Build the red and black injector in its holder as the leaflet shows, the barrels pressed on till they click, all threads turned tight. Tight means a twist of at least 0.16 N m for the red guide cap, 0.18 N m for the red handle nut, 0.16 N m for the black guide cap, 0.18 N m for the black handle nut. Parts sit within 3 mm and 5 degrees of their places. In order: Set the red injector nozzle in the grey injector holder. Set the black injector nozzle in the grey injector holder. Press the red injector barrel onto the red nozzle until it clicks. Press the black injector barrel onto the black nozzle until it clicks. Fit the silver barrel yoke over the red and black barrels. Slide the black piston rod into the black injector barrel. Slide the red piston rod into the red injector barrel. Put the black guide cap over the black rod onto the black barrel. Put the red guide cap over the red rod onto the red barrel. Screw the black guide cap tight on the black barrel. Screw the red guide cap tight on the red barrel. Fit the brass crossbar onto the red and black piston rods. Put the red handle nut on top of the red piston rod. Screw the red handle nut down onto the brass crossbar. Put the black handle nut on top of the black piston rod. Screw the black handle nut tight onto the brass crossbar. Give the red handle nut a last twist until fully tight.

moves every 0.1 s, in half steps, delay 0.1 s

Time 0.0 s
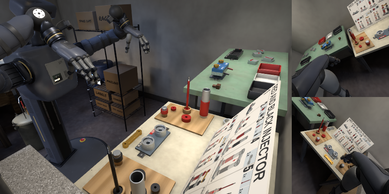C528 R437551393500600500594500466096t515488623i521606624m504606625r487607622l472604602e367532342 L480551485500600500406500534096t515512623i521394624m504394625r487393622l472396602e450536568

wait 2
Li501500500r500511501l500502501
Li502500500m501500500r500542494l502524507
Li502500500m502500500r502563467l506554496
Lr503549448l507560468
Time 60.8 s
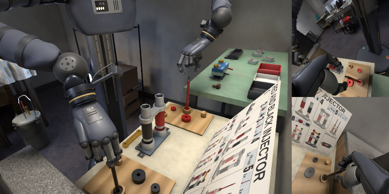C528 R470575323500600500557500418014t515532624i524561626m506561626r490540566l478539560e384490351 L540560423500600500599500516039t515481624i523426625m506426625r490460566l478461560e582480493

Rt500504500i500494500m500495500
Rt500504500m500496500
Rt500504500i500495500m500496500
Rt500502499i500498499m500499499r500500499
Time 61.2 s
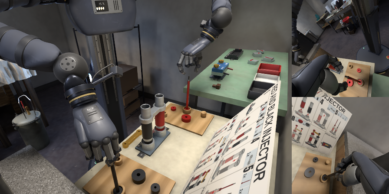C528 R470575323500600500557500418004t515536625i524554626m506554625r490540566l478539560e384490351 L540560423500600500599500516039t515481624i523426625m506426625r490460566l478461560e582480493

Rt500504499i499498499m500499499r500500497l501500498
Rt500506498i499497499m500497499
Rr500500497l501500497
R500496500
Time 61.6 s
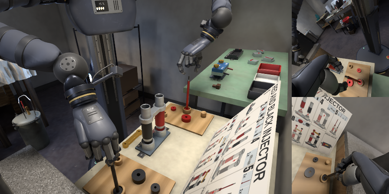C528 R470575323500600500557500418002t515537624i524553626m506554625r490540564l479539558e384490351 L540560423500600500599500516039t515481624i523426625m506426625r490460566l478461560e582480493

R500478500
R500458500500498500500t501505499r500501498l500501499
R502438507498490499500
R506426516500484500500
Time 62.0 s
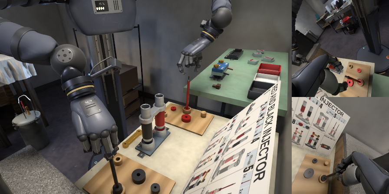C528 R471571323500600500557500418002t515537624i524553626m506553626r490540562l479539556e383488351 L540560423500600500599500516039t515481624i523426625m506426625r490460566l478461560e582480493

R511426528500476500500e484450500
R515428535500468500500
R522430543501464502500
R525430552502464501500
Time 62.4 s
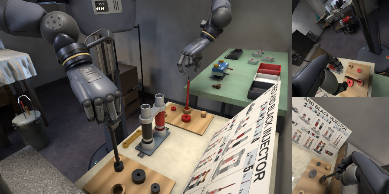C528 R473553330500600500573500432002t515537625i524553626m506553626r490541561l479540555e379479351 L540560423500600500599500516039t515481624i523426625m506426625r490460566l478461560e582480493

R528432564500464500500
R531432570500464500500
R532430573500464500500e513460499
R534430573500464500500e519458499
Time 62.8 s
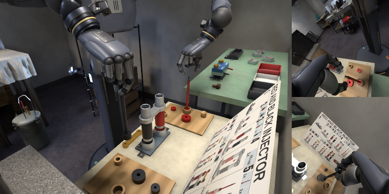C528 R480537344500600499589500455002t515537625i524553626m506553626r490541561l479540555e379471351 L540560423500600500599500516039t515481624i523426625m506426625r490460566l478461560e582480493

R535434571502466501500e525462499 L500500500
R531444568502468501500e527468499
R528476559500476500500e526482497
R522506547501488498500
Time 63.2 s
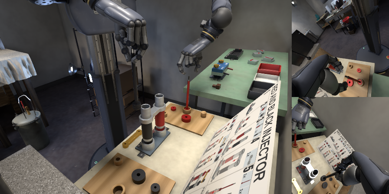C528 R487524359500600499598500479002t515537625i524553626m506553626r490541561l479540555e384462351 L540560423500600500599500516039t515481624i523426625m506426625r490460566l478461560e582480493

R518504540502496501500
R516488533502498501500
R510496523
R505514514
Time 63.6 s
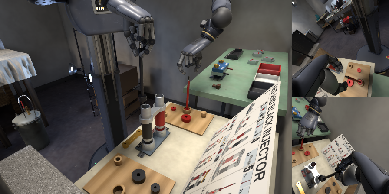C528 R491524367500600500598500483002t515537625i524553626m506553626r490541561l479540555e391461350 L540560423500600500599500516039t515481624i523426625m506426625r490460566l478461560e582480493

R500514506
hold
R500500500
hold
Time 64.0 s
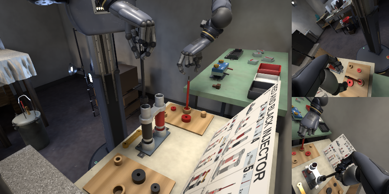C528 R492526369500600500598500482002t515537625i524553626m506553626r490541561l479540555e392462350 L540560423500600500599500516039t515481624i523426625m506426625r490460566l478461560e582480493

L500504500t500496500i500503500m500504500
R500502500 L499522502t500495500i500504500m500505500
R501506498 L498540501i500504500m500505500
R501506498 L498550501t500496500i500504500m500505500
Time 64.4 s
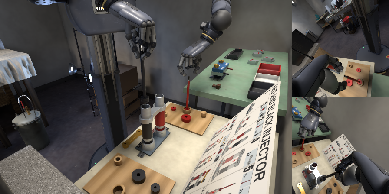C528 R492527369500600500598500482002t515537625i524553626m506553626r490541561l479540555e392462350 L539563423500600500599500517032t515477624i523429625m506430625r490460566l478461560e582481492

R501506498 L500550500t500497500i500504500m500505500
R501506498 L500542500t500497500i500504500e500510484
R502506499 L500530500500498500500t500501500i500499500m500501500
R500506500 L500516500t500495499i500502500m500503499r500500499l501500499
